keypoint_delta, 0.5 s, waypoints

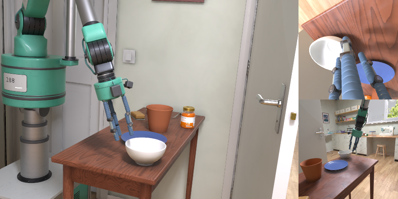R -73 355 1097, 31 95 -2, -95 31 5, 50. Camera 1198, 1 20 98, 100 -7 0

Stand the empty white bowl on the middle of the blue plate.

R513547502
